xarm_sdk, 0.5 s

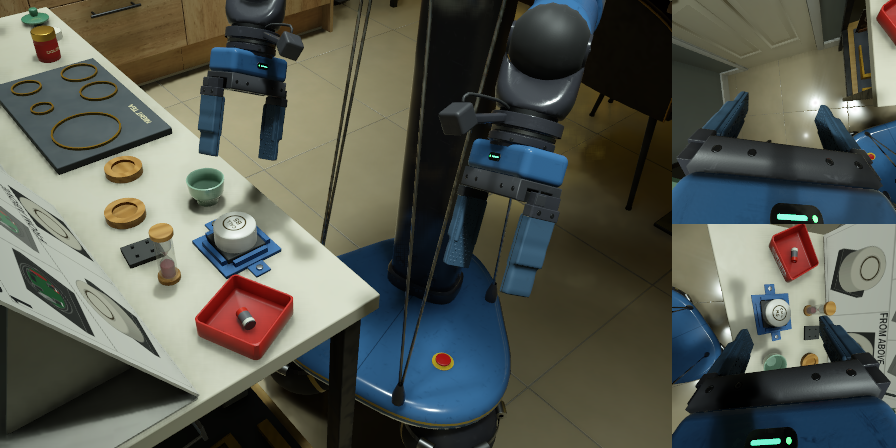R 433 -81 136, 51 19 -84, 85 -23 47, 94. L 503 287 174, 57 10 -82, -52 -73 -45, 94. Camera 991 401 632, -65 -39 -65, -53 85 3
right.set_servo_cartesian([432.9, -80.9, 136.4, 150.8, -16.4, 83.9])
right.set_gripper_position(846)
left.set_servo_cartesian([503.4, 286.8, 173.8, -151.3, -21.3, -46.7])
left.set_gripper_position(850)

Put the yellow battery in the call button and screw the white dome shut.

finish()
